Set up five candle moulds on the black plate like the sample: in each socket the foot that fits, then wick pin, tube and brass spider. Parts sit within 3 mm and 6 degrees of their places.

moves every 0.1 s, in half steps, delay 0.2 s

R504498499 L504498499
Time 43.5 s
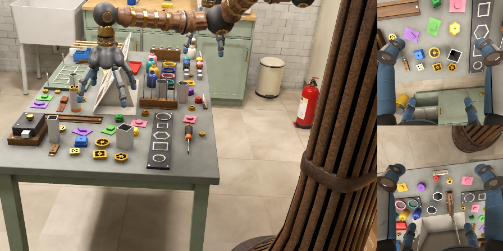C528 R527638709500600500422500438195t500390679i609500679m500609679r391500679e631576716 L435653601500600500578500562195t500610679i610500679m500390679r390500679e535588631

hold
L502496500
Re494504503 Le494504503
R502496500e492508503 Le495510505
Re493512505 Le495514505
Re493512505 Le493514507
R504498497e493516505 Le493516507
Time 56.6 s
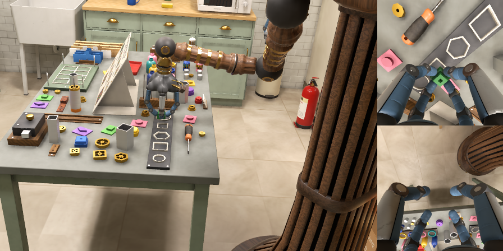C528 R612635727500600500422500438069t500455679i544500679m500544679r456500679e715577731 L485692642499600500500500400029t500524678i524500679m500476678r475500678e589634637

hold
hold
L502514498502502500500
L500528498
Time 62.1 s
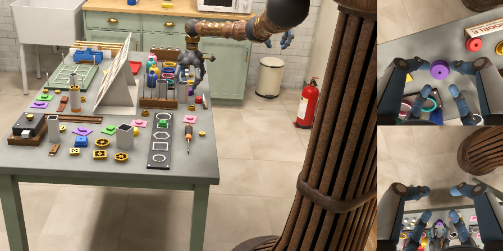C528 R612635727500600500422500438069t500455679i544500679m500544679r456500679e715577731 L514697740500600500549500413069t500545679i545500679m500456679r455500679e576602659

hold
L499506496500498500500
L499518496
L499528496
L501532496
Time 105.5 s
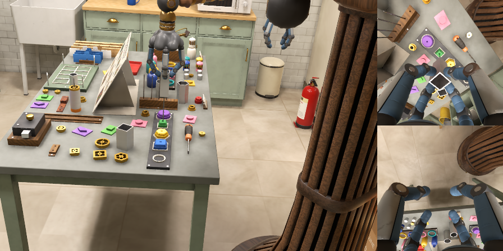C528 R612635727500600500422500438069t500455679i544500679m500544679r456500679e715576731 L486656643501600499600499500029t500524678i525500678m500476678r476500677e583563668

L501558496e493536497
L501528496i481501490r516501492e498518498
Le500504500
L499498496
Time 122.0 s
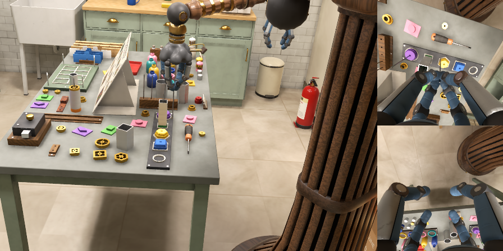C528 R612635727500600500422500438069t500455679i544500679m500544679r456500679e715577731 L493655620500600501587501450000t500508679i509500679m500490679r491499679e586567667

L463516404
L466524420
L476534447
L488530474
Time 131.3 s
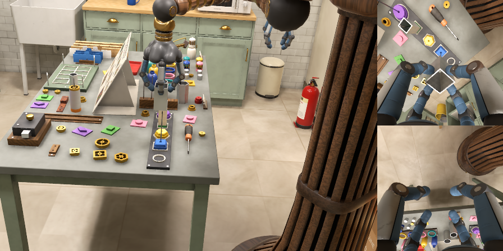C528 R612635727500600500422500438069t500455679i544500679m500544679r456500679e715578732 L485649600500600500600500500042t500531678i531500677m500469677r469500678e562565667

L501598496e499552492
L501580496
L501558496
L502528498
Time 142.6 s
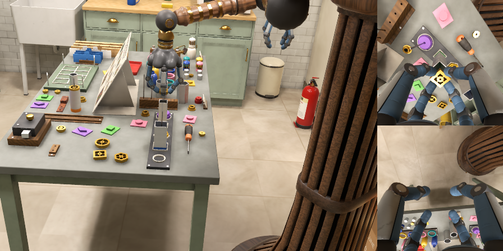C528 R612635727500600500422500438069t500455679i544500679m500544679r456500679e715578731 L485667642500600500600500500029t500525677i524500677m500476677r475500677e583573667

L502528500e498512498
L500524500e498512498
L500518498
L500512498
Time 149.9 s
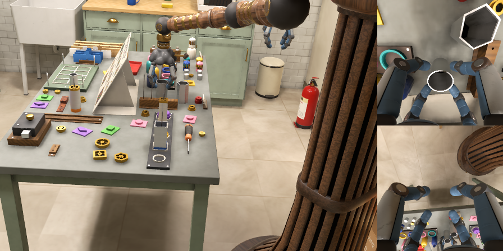C528 R612635727500600500422500438069t500455679i544500679m500544679r456500679e715577731 L480693728500600500571500429060t500539679i540500679m500459679r460500679e555589662

Lt500495497i491500496m500509496r509500496
Lt500489494i484500492m500517492r517500492
L501484494t500487494i482500491m500518491r519500491
L501460492i483500492m499517492
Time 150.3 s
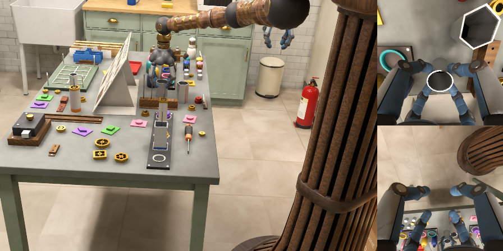C528 R612635727500600500422500438069t500455679i544500679m500544679r456500679e715577731 L480694728500600500571500429053t500536678i536500678m500463678r464500678e555589662

L501432482t500489495e522464513
L503410463e543450516
L506404445i484499493e553448516
L505410428e552452512
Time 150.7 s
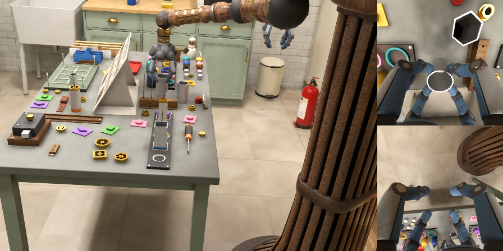C528 R612635727500600500422500438069t500455679i544500679m500544679r456500679e715577731 L480678722500600501571501429052t500535678i536501677m500464677r464500678e563581665

L506420416e548458509
L505426410e541460506
L504432406e541468502
L506436404e536470501
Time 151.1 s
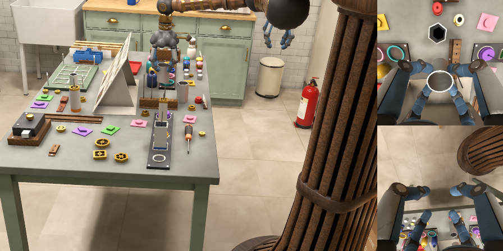C528 R612635727500600500422500438069t500455679i544500679m500544679r456500679e715578731 L482663707500600501571501429052t500535678i536500677m500464677r464500678e577571668

L507440400e532472499
L507440400e524468500
L505444398e518470499
L505450398e516474500
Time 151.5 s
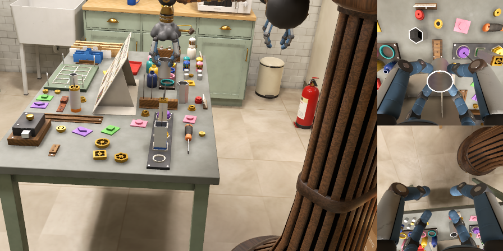C528 R612635727500600500422500438069t500455679i544500679m500544679r456500679e715578732 L484648684500600501571501429052t500535678i536500677m500464677r464500678e586563668

L506468406
L506508418
L502540445
L499580468e492548499
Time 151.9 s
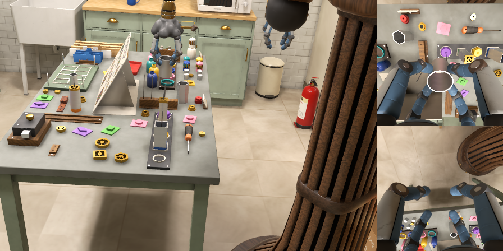C528 R612635727500600500422500438069t500455679i544500679m500544679r456500679e715578732 L486644668500600501571501429052t500535678i536500677m500464677r464500678e589560667

L498602486e490558498
L499610494e489560496
L501598496e489560494
L501574496e495544495
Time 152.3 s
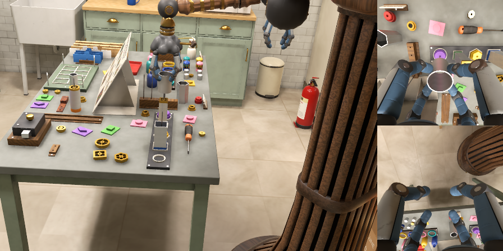C528 R612635727500600500422500438069t500455679i544500679m500544679r456500679e715578731 L486668664500600500571499429052t500535678i536500677m500464677r464500678e587571667

L501546496
L500518498
L500500498
hold
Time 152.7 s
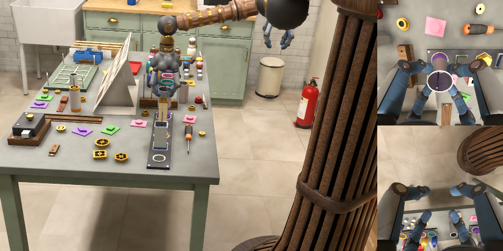C528 R612635727500600500422500438069t500455679i544500679m500544679r456500679e715578731 L486676664500600500571500429052t500535678i536500677m500464677r464500678e586578666

hold
L499514496m498516493r518501492
L497528496
L497532496
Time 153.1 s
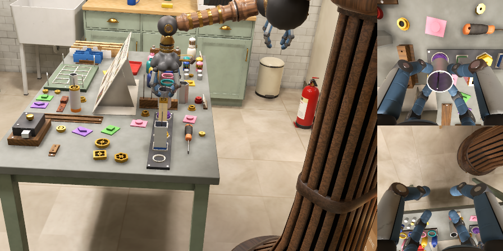C528 R612635727500600500422500438069t500455679i544500679m500544679r456500679e715578731 L486678664500600500571500429052t500535678i536500677m500464677r464500678e586578666

L500524498
L502520498
L501516496
L499516496
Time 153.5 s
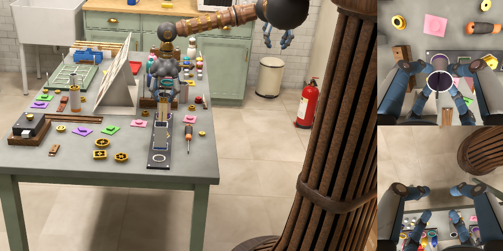C528 R612635727500600500422500438069t500455679i544500679m500544679r456500679e715578731 L486684664500600500571500429052t500535678i536500677m500464677r464501678e585582665

L500516498e492506499
hold
L497500496
L499500496
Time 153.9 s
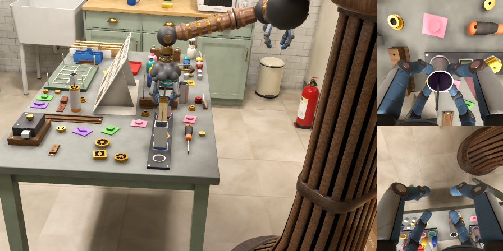C528 R612635727500600500422500438069t500455679i544500679m500544679r456500679e715578731 L486687664500600500571500429052t500535678i536500677m500464677r464501678e584584665

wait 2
L499498496t500492497i488500495m499512495r514500494
Lt500497499i496500499m500504499r505500498
L499496496t500501500i501500500m500499500r499500500
L500492498t500501500i501500500m500499500r499500500
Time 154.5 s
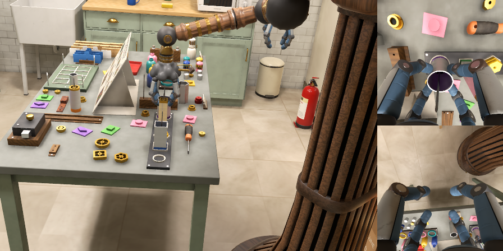C528 R612635727500600500422500438069t500455679i544500679m500544679r456500679e715578731 L485687664500600500571500429053t500536678i536500678m500463678r463500678e584584665

L500472498t500502500i502500500m500499500r499500500
L499446496t500502500i502500500m500498500r498500500
L497418494t500505500i504500500m500496500r495500500e505452509
L495402491t500505500i505500500m500495500r495500500e501444510
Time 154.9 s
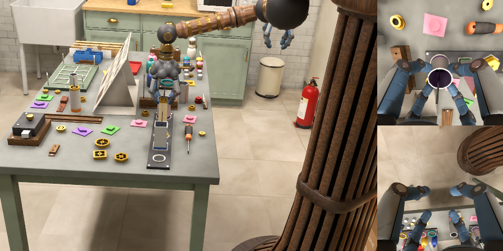C528 R612635727500600500422500438069t500455679i544500679m500544679r456500679e715578731 L485679663500600500571500429058t500539678i539500678m500461678r461500678e585581665

L483402480m500496501r496500501e487452508
L468416464t500502501i503500501m500497501r497500501e473458508
L449448445e446480506
L435480431t500501501e432500504
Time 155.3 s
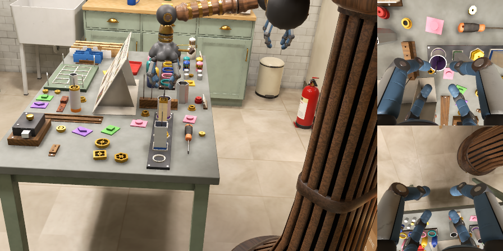C528 R612635727500600500422500438069t500455679i544500679m500544679r456500679e715578731 L482660660500600500571500429067t500543678i543500678m500457679r457500679e584569667

L426510424t500501500e417514500
L426532424e412528495
L430544426e418536490
L434550425e419538486
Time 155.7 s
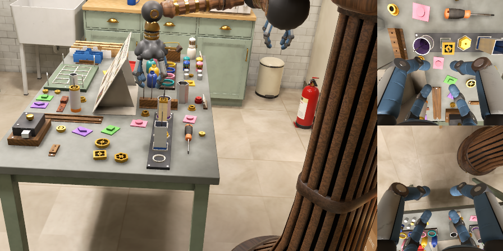C528 R612635727500600500422500438069t500455679i544500679m500544679r456500679e715578731 L467661645501600500571500429069t500544679i544500679m500456679r456500679e566571667

L434552427e418544480
L435554429e419544476
L435556429e419542472
L433556429e420540468
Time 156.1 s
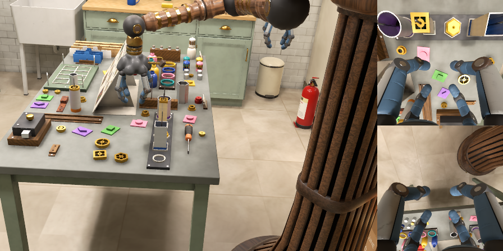C528 R612635727500600500422500438069t500455679i544500679m500544679r456500679e715578731 L451674627501600500571499429069t500545679i544500679m500456679r456500679e548580663

L433558429e421544461
L435558431e423542457
L439562432e428542454
L444562438e436542453
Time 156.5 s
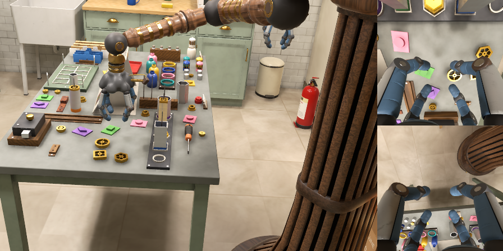C528 R612635727500600500422500438069t500455679i544500679m500544679r456500679e715578731 L438686614501600500571499429069t500545679i544500679m500456679r456500679e530589654

L458556452e454536460
L473546470e473530472
L488526488e488518486
hold
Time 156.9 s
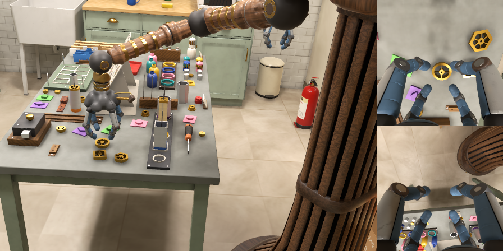C528 R612635727500600500422500438069t500455679i544500679m500544679r456500679e715578731 L428699603501600500571499429069t500545679i544500679m500456679r456500679e518597645

hold
hold
hold
L499500496
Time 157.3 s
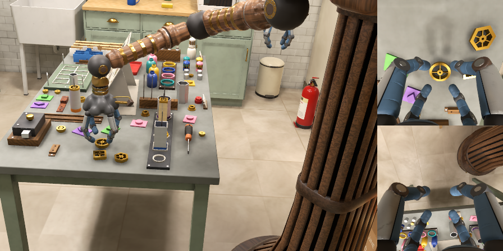C528 R612635727500600500422500438069t500455679i544500679m500544679r456500679e715578731 L428699603500600500571500429069t500545679i544500679m500456679r456500679e518597645

hold
hold
L500500498
hold
hold
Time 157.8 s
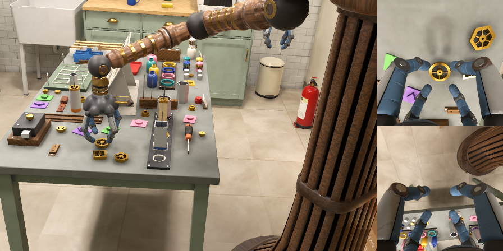C528 R612635727500600500422500438069t500455679i544500679m500544679r456500679e715578731 L428700603500600500571500429069t500545679i544500679m500456679r456500679e518597645

L500510498
L500520498
L502528498
L502528498
L500522498
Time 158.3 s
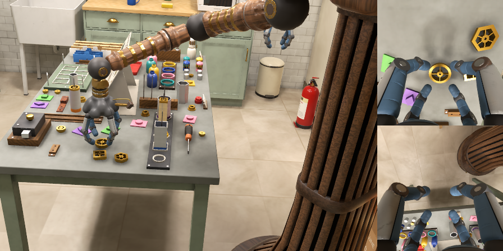C528 R612635727500600500422500438069t500455679i544500679m500544679r456500679e715578731 L428704603500600500571500429069t500545679i544500679m500456679r456500679e518599644

L500514498
L502508498
hold
hold
